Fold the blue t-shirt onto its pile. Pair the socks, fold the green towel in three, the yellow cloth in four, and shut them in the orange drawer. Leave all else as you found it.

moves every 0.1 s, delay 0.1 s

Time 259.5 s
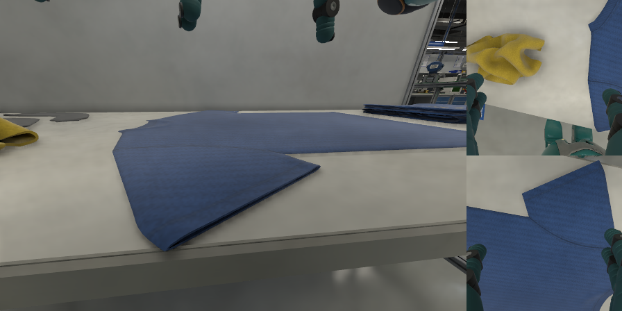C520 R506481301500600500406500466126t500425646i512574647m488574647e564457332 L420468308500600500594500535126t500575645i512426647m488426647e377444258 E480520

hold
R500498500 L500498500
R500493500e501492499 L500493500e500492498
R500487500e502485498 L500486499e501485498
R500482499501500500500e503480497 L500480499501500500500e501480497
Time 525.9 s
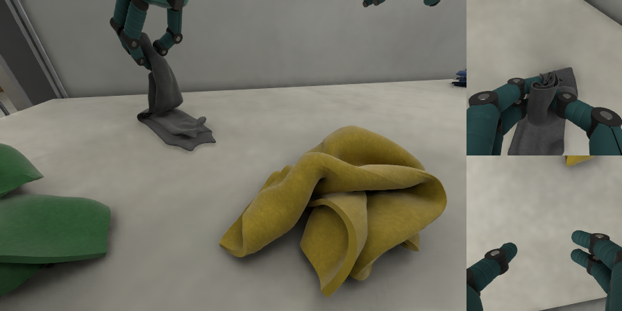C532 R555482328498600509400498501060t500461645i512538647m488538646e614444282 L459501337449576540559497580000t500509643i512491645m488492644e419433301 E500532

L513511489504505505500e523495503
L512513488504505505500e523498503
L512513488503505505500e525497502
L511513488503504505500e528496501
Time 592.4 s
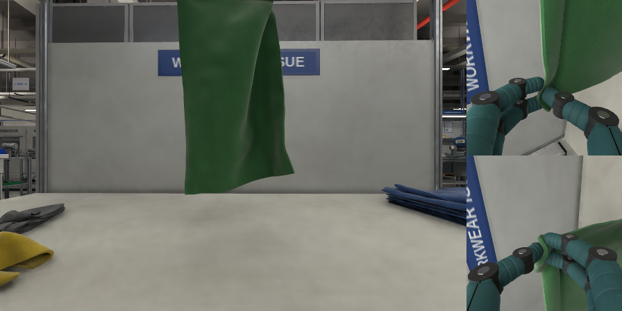C500 R525407336500550587501587450000t500492643i512507644m488508644e589415277 L471407335499550587500587450000t500506642i512492645m488494644e407415276 E500500

hold
hold
hold
hold
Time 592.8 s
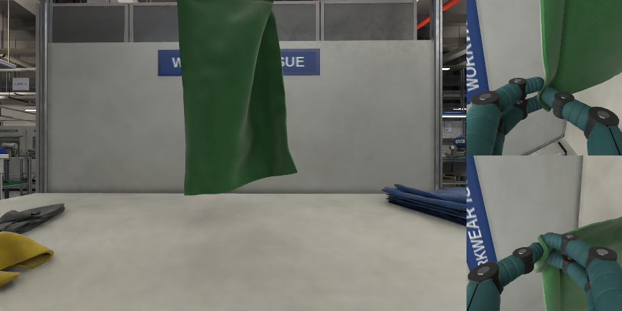C500 R525407336500550587501587450000t500492643i512507644m488508644e589415277 L471407335499550587500587450000t500506642i512492645m488494644e407415276 E500500

hold
hold
hold
hold
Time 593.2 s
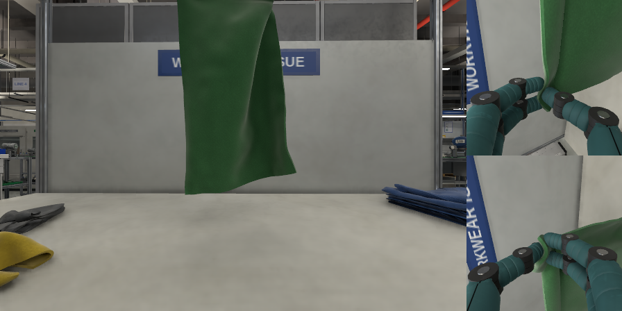C500 R525407336500550587501587450000t500492643i512507644m488508644e589415277 L471407335499550587500587450000t500506642i512492645m488494644e407415276 E500500

hold
hold
hold
hold
hold
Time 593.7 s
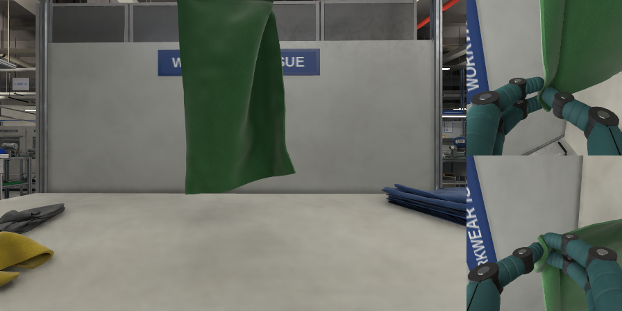C500 R525407336500550587501587450000t500492643i512507644m488508644e589415277 L471407335499550587500587450000t500506642i512492645m488494644e407415276 E500500

hold
hold
hold
hold
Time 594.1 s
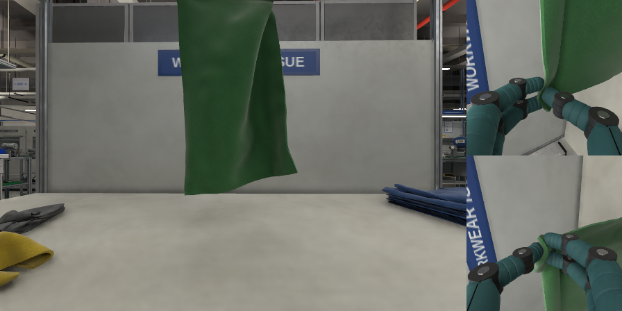C500 R525407336500550587501587450000t500492643i512507644m488508644e589415277 L471407335499550587500587450000t500506642i512492645m488494644e407415276 E500500

hold
hold
hold
hold
hold
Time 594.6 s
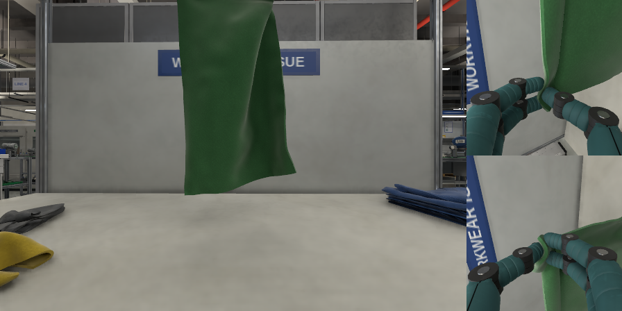C500 R525407336500550587501587450000t500492643i512507644m488508644e589415277 L471407335499550587500587450000t500506642i512492645m488494644e407415276 E500500

hold
hold
hold
hold
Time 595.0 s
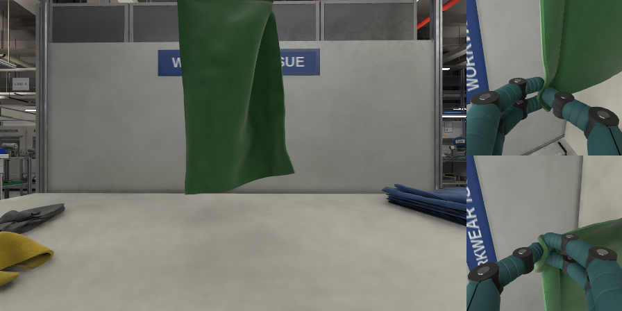C500 R525407336500550587501587450000t500492643i512507644m488508644e589415277 L471407335499550587500587450000t500506642i512492645m488494644e407415276 E500500

hold
E500511
E500535
E500565
E500585
E500584
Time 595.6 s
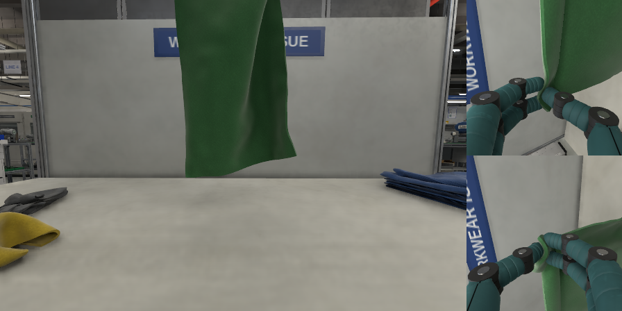C507 R525404335500550587501587450000t500492643i512507644m488508644e589413277 L471405334499550587500587450000t500506642i512492645m488494644e407412276 E500507

E500561
hold
hold
hold
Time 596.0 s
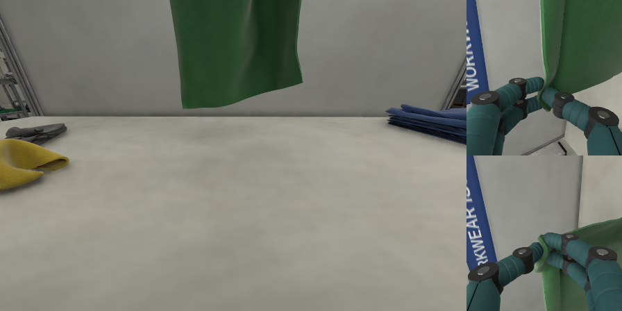C524 R525398336500550587500587450000t500492643i512507644m488508644e589406277 L471399335499550587500587450000t500506642i512492645m488494644e407406276 E500524

hold
hold
hold
hold
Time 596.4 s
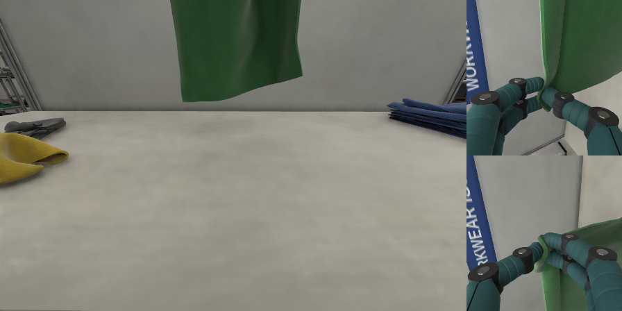C525 R525398336500550587500587450000t500492643i512507644m488508644e589406277 L471398335499550587500587450000t500506642i512492645m488494644e407406277 E500525

R501501517502500498500 L500501517502500500500
R502503533504499497500 L499503534504500500500
R503506541504498497500 L499506542504500500500
R503506539505498496500 L499505540505501500500
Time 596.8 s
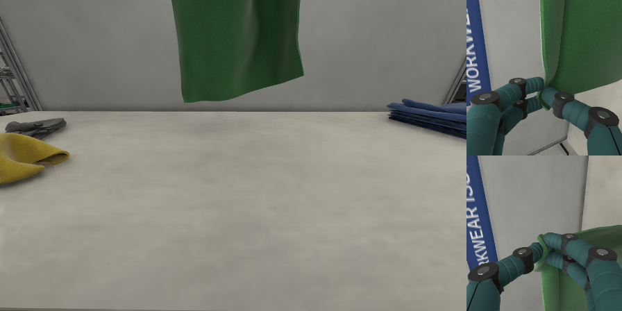C525 R526398343500548588503588452000t500492643i512507644m488508644e588408279 L471399342499548588500588452000t500506642i512492645m488494644e408408279 E500525

R503505536505499496500 L499505537505501500500
R503506534505499496500 L498506535505500500500
R503507534505498496500e499508507 L499508534505500500500
R503508533505498497500e500508506 L499508534506500500500e502508507
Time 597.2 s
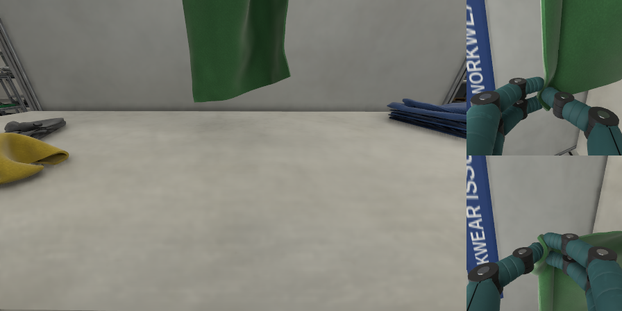C525 R526401361501541591510591459000t500492643i512507644m488508644e587413284 L470401361500541591500591459000t500506642i512492645m488494644e410413285 E500525

R503508531506499497500 L499508532506500500500
R502509530506499496500 L498508530505500500500
R502509529505499496500 L498509529505500500500
R502510528505499496500 L499510528505500499500
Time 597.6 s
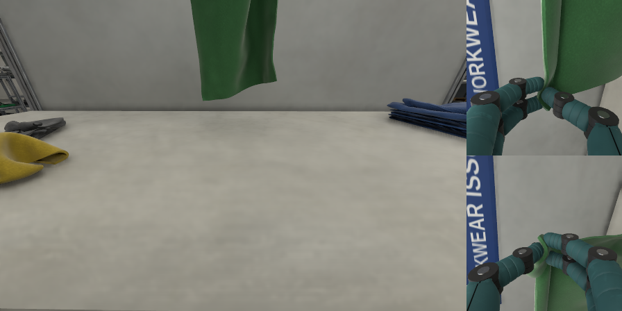C525 R527404373500535594514593465000t500492643i512507644m488508644e586416287 L470404373500535594500594465000t500506642i512492645m488494644e411416287 E500525

R502510527504498496500 L499511527504500499500
R502511527503498495500 L499511528503500500500
R502513527502499494500 L499513528
R502515527502499494500 L499515527502500500500
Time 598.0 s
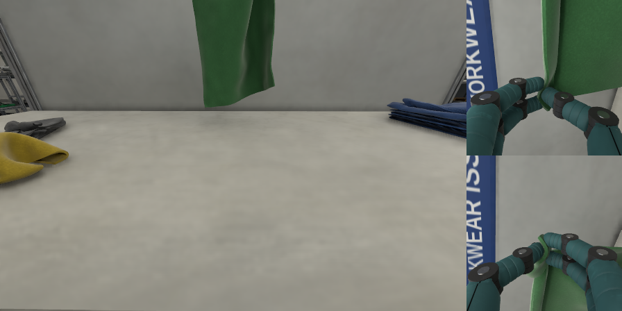C525 R527409386500530595522593471000t500492643i512507644m488508644e582421292 L470409387501530595500595470000t500506642i512492645m488494644e414421292 E500525

R501516525502499494500 L499517525502500500500
R501516522502498494500 L499516522502500500500
R502515516502498495500 L499516516502500500500
R502514510502499495500 L499515509502500500500
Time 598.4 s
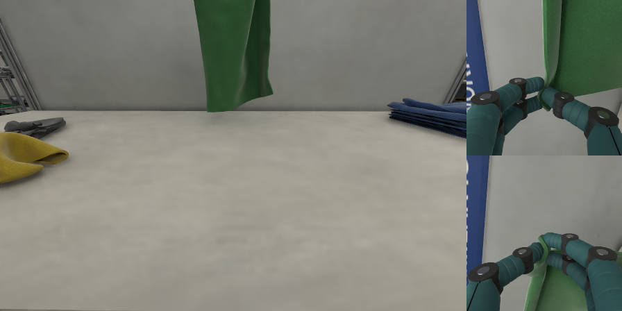C525 R527415396500528596530592473000t500492643i512507644m488507644e580424295 L470415396501528596500596472000t500506642i512492645m488494644e417425295 E500525

R501513502500499496500 L499513502500499500500
R501512495498499497500e505499498 L498511495498499500500
R502511489497500498500 L499511488497500500500
R501510484497500498500 L498510484497500500500
